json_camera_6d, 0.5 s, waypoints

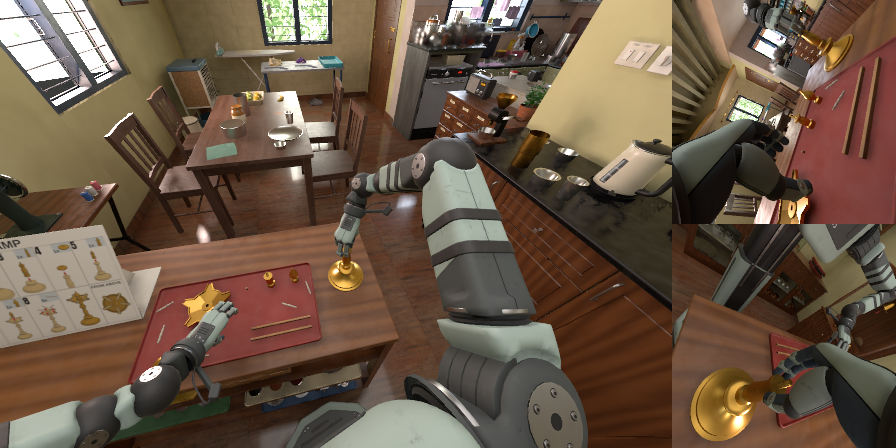R 36 80 686, -1 69 72, -51 62 -60, 21, tips 13 22 104, 20 54 105, 5 56 106, -8 34 49. L -281 259 579, -10 34 93, -32 88 -36, 52, tips 13 -7 105, 18 -72 105, 3 -72 105, -10 -72 102. Base. Head -27 46. Camera 1547, 0 -70 -72
{"right": {"position": [0.036, 0.080, 0.686], "rotation": [0.861, 0.375, -0.343, -0.508, 0.620, -0.597], "gripper": 0.021, "thumb": [0.013, 0.022, 0.104], "index": [0.020, 0.054, 0.105], "middle": [0.005, 0.056, 0.106], "ring": [-0.008, 0.034, 0.049]}, "left": {"position": [-0.281, 0.259, 0.579], "rotation": [0.943, 0.332, -0.019, -0.316, 0.879, -0.356], "gripper": 0.052, "thumb": [0.013, -0.007, 0.105], "index": [0.018, -0.072, 0.105], "middle": [0.003, -0.072, 0.105], "ring": [-0.010, -0.072, 0.102]}, "base": [0.000, 0.000, 0.000], "head": [-0.479, 0.799]}

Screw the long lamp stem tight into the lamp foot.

{"right": {"position": [0.036, 0.080, 0.688], "rotation": [-0.021, 0.730, -0.683, -1.000, -0.017, 0.012], "gripper": 0.006, "thumb": [0.015, 0.038, 0.099], "index": [0.019, 0.046, 0.103], "middle": [0.004, 0.046, 0.102], "ring": [-0.009, 0.035, 0.047]}, "left": {"position": [-0.280, 0.259, 0.579], "rotation": [0.943, 0.332, -0.019, -0.316, 0.879, -0.356], "gripper": 0.052, "thumb": [0.013, -0.007, 0.105], "index": [0.018, -0.072, 0.105], "middle": [0.003, -0.072, 0.105], "ring": [-0.010, -0.073, 0.102]}, "base": [0.000, 0.000, 0.000], "head": [-0.479, 0.799]}
